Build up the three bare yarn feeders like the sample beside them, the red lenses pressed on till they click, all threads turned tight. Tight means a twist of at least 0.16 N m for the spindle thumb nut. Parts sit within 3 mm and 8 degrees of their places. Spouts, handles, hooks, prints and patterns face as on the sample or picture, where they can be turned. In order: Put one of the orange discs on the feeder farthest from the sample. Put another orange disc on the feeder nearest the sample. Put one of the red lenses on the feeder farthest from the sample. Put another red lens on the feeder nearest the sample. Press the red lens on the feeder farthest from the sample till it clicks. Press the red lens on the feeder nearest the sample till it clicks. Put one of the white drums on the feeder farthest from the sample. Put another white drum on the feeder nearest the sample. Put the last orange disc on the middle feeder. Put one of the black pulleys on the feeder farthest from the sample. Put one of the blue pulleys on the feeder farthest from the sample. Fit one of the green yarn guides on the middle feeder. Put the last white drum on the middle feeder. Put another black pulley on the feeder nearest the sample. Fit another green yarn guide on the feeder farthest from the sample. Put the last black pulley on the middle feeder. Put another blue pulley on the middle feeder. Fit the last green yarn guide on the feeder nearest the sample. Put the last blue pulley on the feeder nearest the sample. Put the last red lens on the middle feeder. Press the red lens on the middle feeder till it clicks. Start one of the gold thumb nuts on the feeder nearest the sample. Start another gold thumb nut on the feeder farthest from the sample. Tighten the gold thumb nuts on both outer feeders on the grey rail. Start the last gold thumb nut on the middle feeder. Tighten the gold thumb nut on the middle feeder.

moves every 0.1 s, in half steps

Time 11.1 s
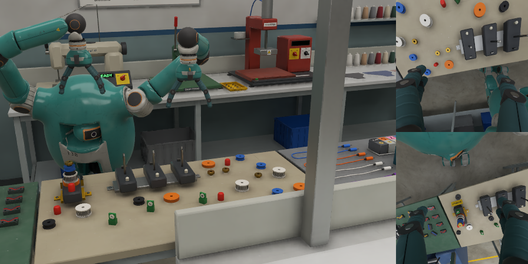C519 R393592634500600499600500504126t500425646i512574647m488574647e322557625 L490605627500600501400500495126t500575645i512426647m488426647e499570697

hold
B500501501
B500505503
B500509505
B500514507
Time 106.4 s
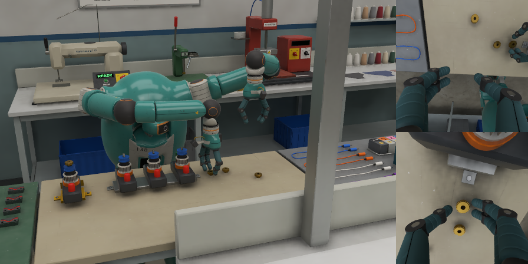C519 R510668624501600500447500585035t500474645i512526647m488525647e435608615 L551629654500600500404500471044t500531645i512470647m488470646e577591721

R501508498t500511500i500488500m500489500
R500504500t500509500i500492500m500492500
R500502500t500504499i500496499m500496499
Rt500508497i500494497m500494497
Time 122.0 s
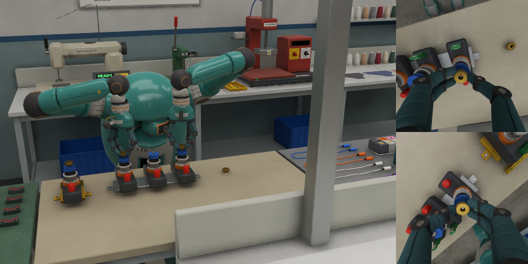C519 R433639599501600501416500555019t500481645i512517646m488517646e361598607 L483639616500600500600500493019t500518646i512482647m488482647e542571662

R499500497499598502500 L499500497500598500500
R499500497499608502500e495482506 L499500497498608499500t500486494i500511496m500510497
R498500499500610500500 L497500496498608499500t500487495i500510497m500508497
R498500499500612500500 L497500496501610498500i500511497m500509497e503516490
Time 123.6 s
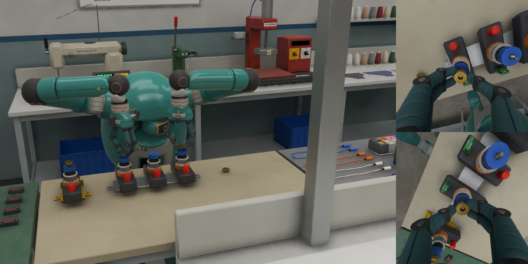C519 R433639600499600499573500431018t500481645i512517646m488517646e359587611 L482639616500600500402500520018t500517645i512483647m488482646e546589654

R502498501500610500500 L500500504500608500500
R502500501500610500500 L500500504500608500500e504514497
R502500501500610500500 L503500504500608500500t500486495i500512496m500511497
R502498501500610500500e501482507 L503500504501608498500t500488495i500511496m500510497
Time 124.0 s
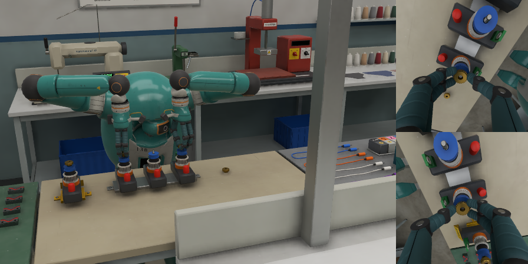C519 R433639600499600500498500400018t500481645i512516646m488517646e359584612 L482639617500600500448500585018t500517646i512483647m488481647e546593653

R502500501502612501500 L503502504501610498500t500486495i500512496
R503500499500610500500 L504502502500610500500t500484494i500514495m500512496
R503498499500610500500e501486507 L504502502500610500500t500484493m500513495e504514497
R503500499500610500500 L504500502500610500500
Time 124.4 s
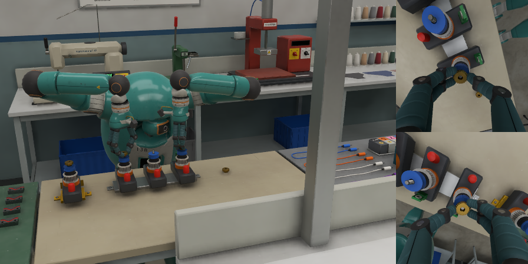C519 R433639600500600500424500434018t500481645i512516646m488517646e360581613 L482639617500600500528500596018t500517645i512483647m488481647e547597652

R503500499500598500500t500508497i500494498m500493498 L504500500501596498500t500492497i500507498m500507498
R501498498500576500500t500499500i500499500m500499500 L503502499500574500500t500501500i500501500m500501500
R501498498500548500500t500498500i500501500m500501500 L503502499500546500500t500502500i500499500m500499500
R503500499500520500500t500498500i500503500m500503500 L502500501500520500500t500503500i500497500m500497500
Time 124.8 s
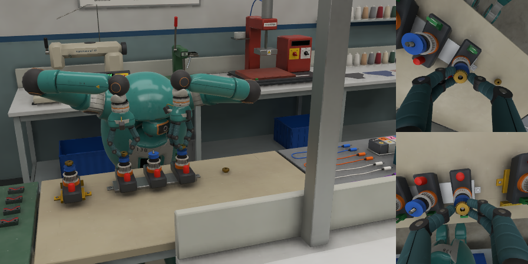C519 R433639600500600500403500477022t500479645i512518647m488519647e360580614 L483639617500600500569500573022t500519646i512480647m488480647e547599651

Rt500497500i500504500m500503500 Lt500503500i500497500m500496500
R500500500500500500500t500495500i500506500m500505499 L500502500t500507500i500494500m500494500
Rt500497500i500506500m500505499 Lt500505500m500494500
Rt500498500i500504500 Lt500504500i500497500m500498500
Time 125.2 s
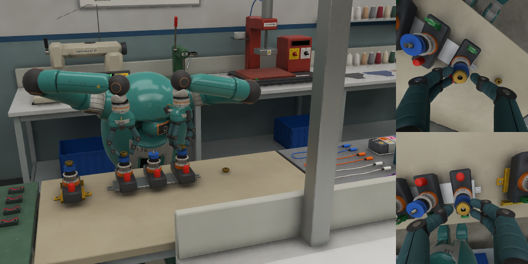C519 R433639600500600500402500478032t500475645i512524647m488524646e360579614 L483639617500600500569500572033t500525646i512475647m488474647e547600651

Rm500502500 Lm500501500
hold
R498502499m500499500
Re498494504
hold
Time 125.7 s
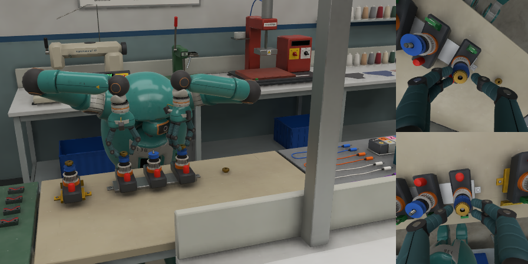C519 R433639599500600501402500478033t500475645i512525647m488525646e360579614 L483639617500600500569500572034t500526646i512475647m488475647e547600651

hold
R501500503500454500500 L499500502500454500500
R499500502500408500500 L497500501500408500500e498484504
R499500502500392500500 L497498501500392500500
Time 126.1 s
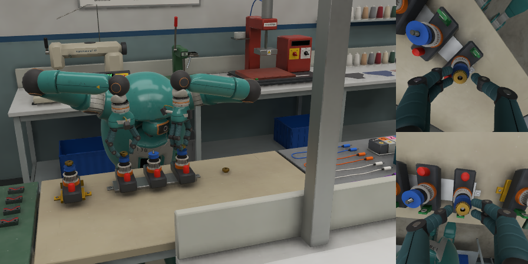C519 R433639600500600501415500447033t500475645i512525647m488524646e360580614 L483640617500600500541500591034t500526646i512475647m488476647e547598652

R499500502500390500500e498512495 L498498499500390500500
R499500502501388498500 L498500499500388500500e499478506
R497500501500390500500 L498500499500390500500
R497500501500390500500 L498500499499390502500
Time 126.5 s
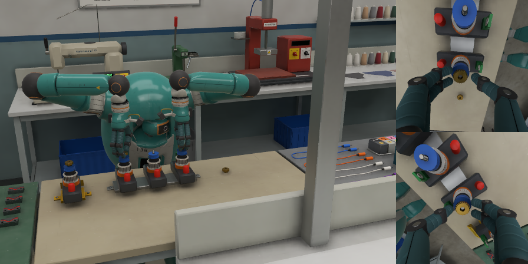C519 R433639600500600500473500404033t500475645i512525647m488524646e359583612 L482639617500600500470500595034t500526646i512475647m488476647e546594653

R500500500500390500500e497508496 L499500497499390502500
R498500499500390500500 L499500497500390500500
R498500499501390498500 L498498499500390500500e497480505
R498502499501390498500 L498500499499390502500
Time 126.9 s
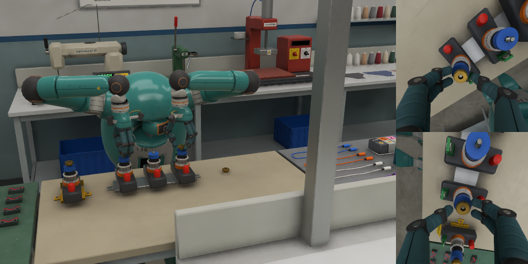C519 R432639600499600500553500415033t500475645i512525647m488524646e359586611 L482639617500600500409500542034t500526646i512475647m488476647e546590654

R499500497498390499500 L499500497499390502500
R499500497500388500500e500510496 L502500496500390500500e497478507
R500500500500388500500 L502500496500390500500
R500500500500390500500 L501498498499388502500
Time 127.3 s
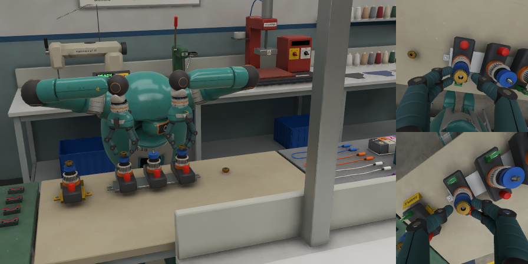C519 R432639600500600499600500492033t500475645i512525647m488524646e359589610 L482639616500600500412500452034t500526646i512475647m488476647e545586655

R499502497500390500500e500512496 L501500498499388502500e497482507
R502500496500390500500 L503500499500392500500
R501498498500390500500 L503500499502392501500e496478509
R500500500500390500500 L503500499501390503500
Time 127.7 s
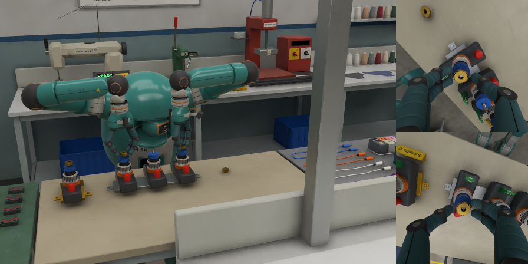C519 R432639599500600500573500569033t500475645i512525647m488524646e359592609 L482639616500600500477500403034t500526646i512475647m488476647e545582657

R500500500501390498500e499510497 L503498499499388502500
R503500499501390498500 L502498501500390500500
R503500499498388499500 L502500501500390500500
R502502501498390499500e504512495 L502500501500390500500e493476510
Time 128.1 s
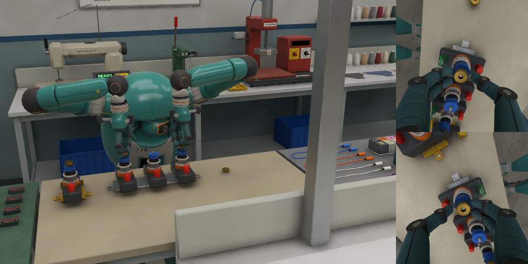C519 R433639599501600500497500600033t500475645i512525647m488524646e359595608 L483639616500600500557500418034t500526646i512475647m488476647e544577659

R502500501500392500500 L501500503499390502500
R502500501500388500500 L501498503499390502500
R502500501500394500500t500504500i500496500m500497500e504510497 L501500503501394503500t500495500i500506500m500505500e490476511
R500500500500414500500t500510500i500489500m500490500 L500500500502412501500t500489500m500506500
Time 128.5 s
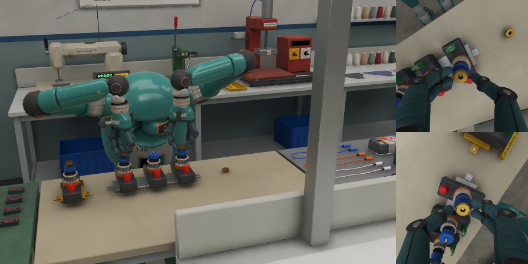C519 R433639599500600500425500566032t500475645i512524647m488524646e360598607 L483639616500600500599500486032t500525646i512476647m488476647e542572661

R500498500500438500500t500504499i500497499m500498499 L499500502500438500500t500494500i500506500
R500500500500466500500t500502500i500498500m500498500 L499500502500468500500t500494500i500507500m500506500
Rt500502500i500499500m500499500 Lt500498499i500503499m500503499
Rt500509498i500493499m500493499 L500500500500498500500t500492497i500505498m500505498
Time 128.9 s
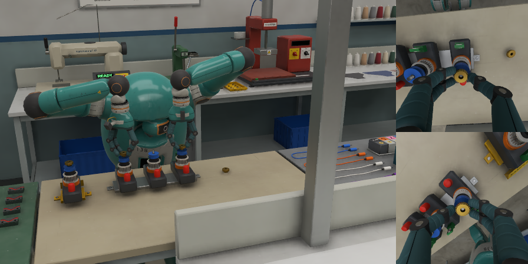C519 R433639599500600500409500541023t500480645i512519646m488520646e361599607 L483639616500600500599500516021t500519646i512481648m488481647e541570662

Rt500514495i500488497m500489497 Lt500486494i500509496m500509496
Rt500517493i500487496m500487496 Lt500481492i500512495m500512495
R500500500500508500500t500511496i500493498m500492498 L500500500500508500500t500483493
R500500500500546500500 L500500500500548500500i500512496
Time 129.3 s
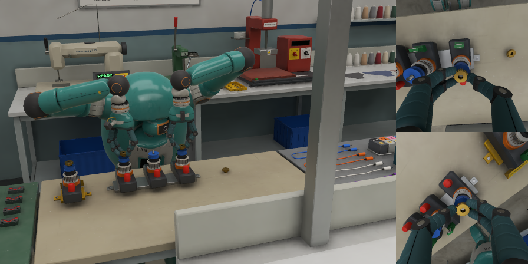C519 R433639599500600500410500543018t500482645i512516646m488518646e361599607 L483640616500600500599500514018t500517645i512482646m488482646e542570662

R498500499500588500500m500492497e490486506 L498498499500588500500
R497500501500606500500 L498500499500606500500
R499500502500610500500 L498500499499610497500
R500500500500610500500 L498498499499610497500
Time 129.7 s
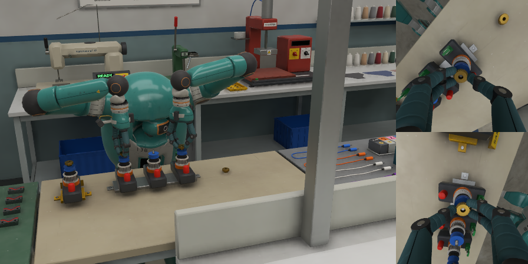C519 R433639599501600500462500593019t500482645i512516646m488519646e360596608 L483639616500600500582500443018t500517645i512482646m488482646e543576660

R498500499500610500500e497484505 L498500499501610498500e504518491
R500500500500610500500 L498500499500610500500
R500500500500612500500t500511496i500492497m500490497 L498500499500612500500
R500500500500610500500t500513495i500490496m500488496e499482506 L498500499501610498500
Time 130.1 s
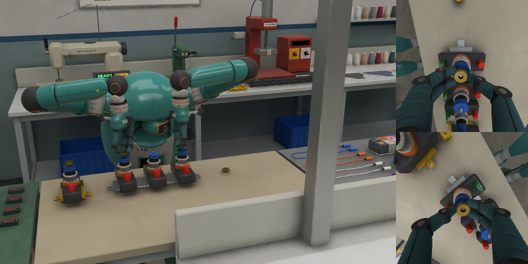C519 R432639599501600500533500594019t500482645i512517647m488519646e359593609 L482639616500600500524500403018t500518645i512482647m488483646e545580657

R500500500499610502500t500515494i500489496m500487496 L498500499501610498500
R500500500500610500500 L497500501500610500500e503514495
R501500498500612500500t500514494 L499500502500610500500
R501500498500612500500 L499500502498612499500
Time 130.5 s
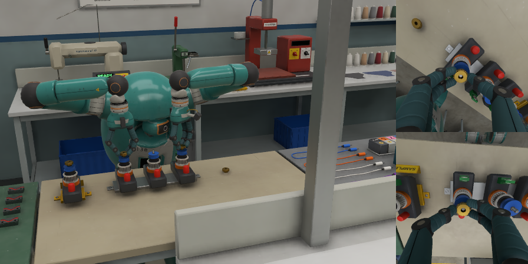C519 R432639600500600499596500529018t500483645i512516646m488519646e359590610 L482639616500600500436500423018t500517645i512482647m488482646e545584656

R501500498500612500500e502484505 L499500502500612500500
R501500498500610500500 L499500502500610500500
R499500497500612500500 L499500502500610500500
R499500497502612501500 L499500502501610498500e501516494
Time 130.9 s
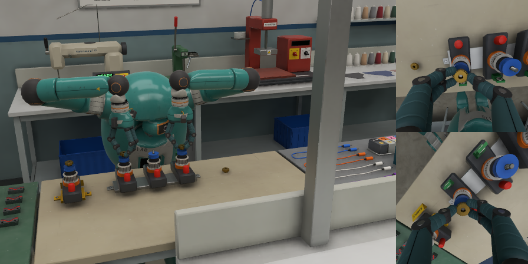C519 R433639600500600499586500448018t500482645i512516646m488518646e359588611 L482639616500600500400500497018t500517645i512482647m488482646e546589654

R499500497501610503500 L499500502501610498500
R499500497499612502500e504482506 L499500502500612500500
R499500497499612502500 L501500503500610500500
R499500497500612500500 L501500503500610500500e502514496
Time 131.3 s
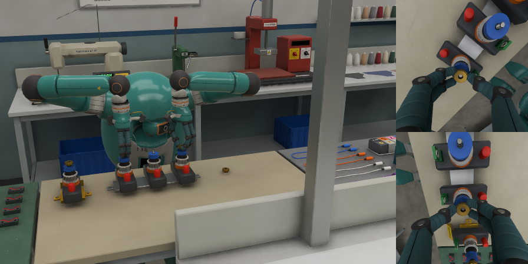C519 R433639600499600500519500402018t500482645i512516646m488518646e359584612 L482639617500600500430500572018t500517645i512482647m488482646e546593653

R499500497500610500500 L500500500500610500500
R498500499500612500500 L502500501500612500500
R498500499502610501500e501484507 L502500501500612500500e502514496
R498500499502612501500 L500500500501612498500
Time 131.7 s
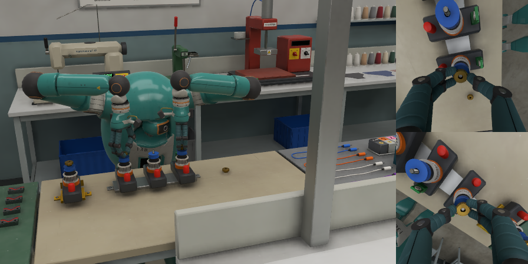C519 R433639600500600500449500414018t500482645i512516646m488518646e359582613 L483640617500600500495500600018t500517645i512482647m488482646e547596652

R498500499502608501500t500511496i500492497m500491497 L500500500499608497500t500488496i500510497m500508498
R498500499500588500500t500504499i500497499m500497499 L500500500500588500500t500496499i500503499m500503499
R498500499499562502500t500499500i500501500m500501500 L499500502500562500500t500501500i500499500m500499500
R499500502500534500500t500498500i500502500m500502500 L499502502500534500500t500502500i500498500m500498500
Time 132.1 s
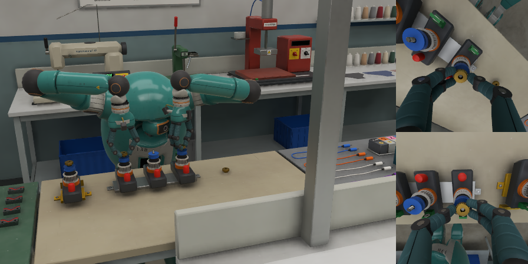C519 R433639599500600500404500473020t500481646i512516646m488519646e360580614 L483639617500600500566500575020t500518646i512481647m488481646e547599651

R499500502500512500500t500497500i500504500m500503500 Lt500503500i500497500m500497500
Rt500496500i500504500m500504500 L500500500t500504500i500496500m500497500
Rt500495500i500507500 Lt500506500i500496500m500495500
Ri500505500 Lm500496500
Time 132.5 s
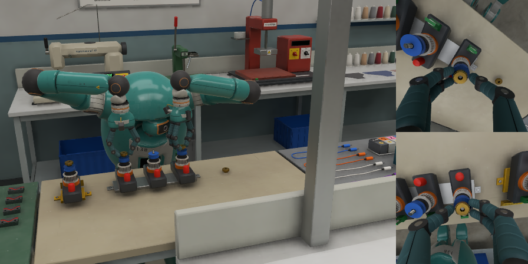C519 R433639600500600500402500478029t500476646i512521646m488523646e359580614 L483640617500600500569500572028t500522646i512477647m488477647e547600651

Rt500498500 Lm500499500
Rm500501500
hold
R503500499
Re501494503
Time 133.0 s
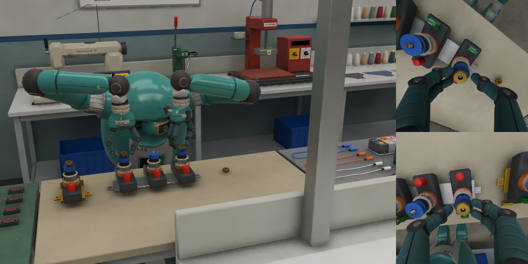C519 R433639600500600500402500478033t500474646i512524646m488524646e360580614 L483640617500600500569500572033t500526646i512476647m488476646e547600651

R500500500
hold
R500498500500474500500 L500500500500476500500
R500498500500430500500 L499500502500432500500e501486503
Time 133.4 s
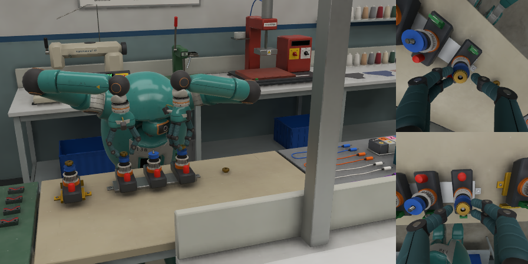C519 R433639600500600500407500464033t500474646i512524646m488524646e360579614 L483640617500600500558500581033t500526646i512476647m488476646e547600651

R499500502500402500500 L497500501500402500500
R499502502500390500500 L497500501500390500500e501478507
R497502501500390500500e500512496 L497500501499390502500
R497500501500390500500 L498498499499388502500
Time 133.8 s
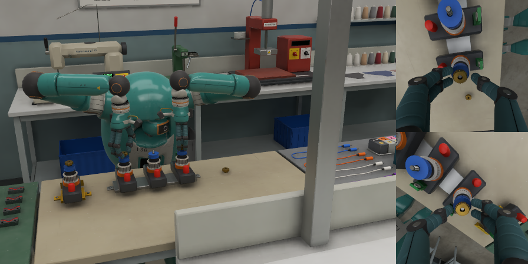C519 R433639600499600500463500407033t500474646i512524646m488524646e360582613 L482639617500600499480501598033t500526646i512476647m488476646e547595652

R497498501500390500500 L498500499501390503500
R498502499500390500500 L498502499502390501500
R500500500501390498500e497510496 L497500496500390500500e496478505
R497500501501390498500 L497500496500390500500
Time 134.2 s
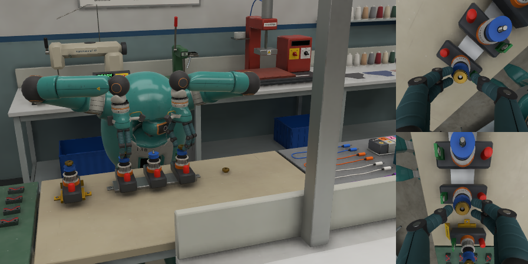C519 R433639600500600500544500410033t500474646i512524646m488524646e359585611 L482640616500600500414500551033t500526646i512476647m488476646e546592653

R498500499500388500500 L499498497500388500500
R499502497500390500500e500512496 L499500497499390502500
R499500497500390500500 L502500496499390502500
R500498500500390500500 L501500498500390500500e497478507
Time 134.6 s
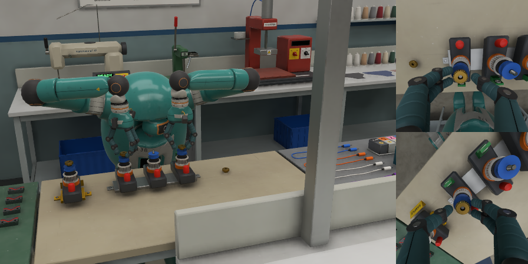C519 R432639600499600500596500472033t500474646i512524646m488524646e359588610 L482640616500600500404500471033t500526646i512476647m488476646e546589654

R500500500500390500500 L501498498500390500500
R499500497500390500500e500512496 L501498498500390500500
R501500498500390500500 L504500497499390502500
R501500498501390498500e499510497 L503500499499390502500e497476510
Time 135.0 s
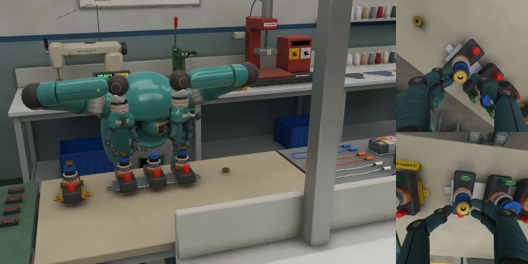C519 R432639599500600499590501543033t500474646i512524646m488524646e359591609 L482640616500600500449500414033t500526646i512476647m488476646e545584656

R501502498501390498500 L502500501502390501500
R500500500498390499500 L502500501502390501500
R500502500498390499500e499510497 L503500499500390500500
R503500499500390500500 L502500501500390500500
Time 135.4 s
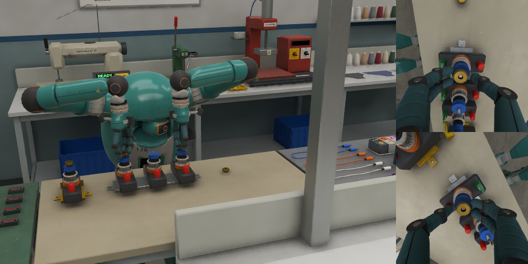C519 R433639599501600500518500598033t500474646i512524646m488524646e359594609 L483640616500600500539500408033t500526646i512476647m488476646e544579658

R503498499500390500500 L502500501499390502500e495476511
R503500499500388500500 L502498501499390502500
R502500501500388500500 L501498503500390500500
R502500501500390500500e502510496 L501500503500390500500
